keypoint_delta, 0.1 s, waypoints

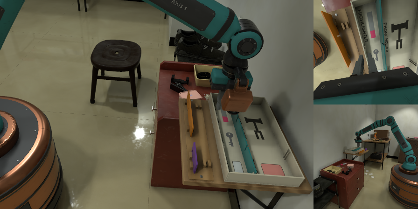R 247 489 617, 0 100 0, 100 0 -3, 13. Base. Camera 1209, 5 63 78, 100 -8 0

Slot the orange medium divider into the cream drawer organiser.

R436495534499500501499500501 B500499500
